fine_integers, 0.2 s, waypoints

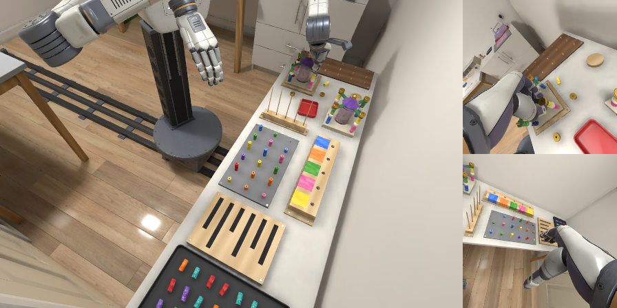R 503 -149 1089, 0 0 -100, 100 0 0, 96, tips 15 -12 123, 21 106 124, 4 106 125, -13 107 122, -28 104 102. L 552 341 918, 1 0 -100, 29 -96 0, 7, tips 14 -31 124, 15 -62 125, 7 -45 63, -10 -43 56, -22 -42 51. Base. Camera 1014 -471 1517, -44 38 -81, 61 79 4
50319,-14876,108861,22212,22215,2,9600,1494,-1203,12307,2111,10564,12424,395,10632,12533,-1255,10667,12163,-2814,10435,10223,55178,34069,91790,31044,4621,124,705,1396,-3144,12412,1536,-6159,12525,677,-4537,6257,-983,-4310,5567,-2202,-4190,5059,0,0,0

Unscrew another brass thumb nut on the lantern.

50375,-14877,108816,22216,22217,-3,9600,1492,-1201,12307,2112,10562,12425,393,10631,12533,-1256,10666,12164,-2815,10434,10224,55189,33970,91798,31135,3874,-19,0,1497,-3493,12312,1586,-5860,12425,673,-4500,6283,-995,-4248,5593,-2130,-4110,5128,-20,-8,2
